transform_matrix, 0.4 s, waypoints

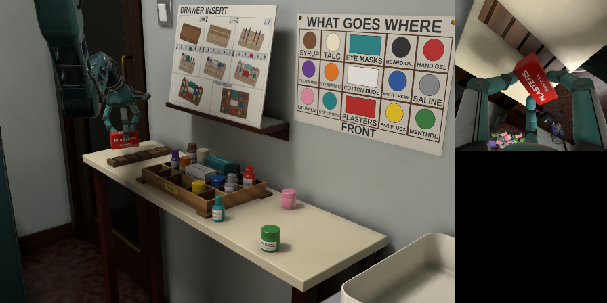R 302 408 915, 2 1 -100, -92 -40 -2, 53, tips 0 -34 152, 33 19 152, -27 16 151. Base. Camera -54 -1131 1335, 41 86 -31, 90 -44 -1
matrix: 0.402 -0.915 0.017 0.302 -0.916 -0.402 0.010 0.408 -0.002 -0.019 -1.000 0.915; gripper: 0.053; thumb: 0.000 -0.034 0.152; index: 0.033 0.019 0.152; middle: -0.027 0.016 0.151
base: 0.000 0.000 0.000

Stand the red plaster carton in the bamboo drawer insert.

matrix: 0.106 -0.994 0.026 0.301 -0.994 -0.106 0.008 0.328 -0.005 -0.027 -1.000 0.926; gripper: 0.033; thumb: 0.000 -0.024 0.149; index: 0.014 0.008 0.146; middle: -0.014 0.009 0.147
